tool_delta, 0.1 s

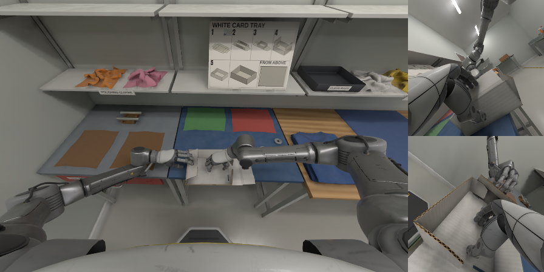R 74 691 341, -1 100 0, -100 -1 0, 61, tips 13 13 134, 24 92 135, 6 88 135, -11 89 132. L -93 637 337, 71 70 0, -70 71 0, 67, tips 12 -9 134, 24 -92 135, 6 -93 135, -11 -92 131. Base. Head 0 50. Camera 709, 0 77 64, 100 0 0

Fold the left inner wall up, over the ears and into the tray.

R501497511501501501501t500500500i501499500m499502501r500500500 L499501509497500500499t500500500i501500500m501501500r500500500 B500500500 E500500
